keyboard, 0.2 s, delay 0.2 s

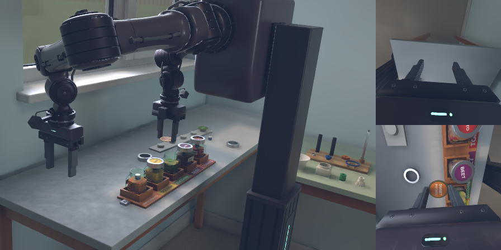R -30 483 1415, 0 100 0, 87 0 -49, 47. L -287 454 1007, 0 100 0, -87 0 50, 68. Base. Camera 1421, 3 29 96, 100 -9 0

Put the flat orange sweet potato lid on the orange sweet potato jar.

R> a16 s54 x4
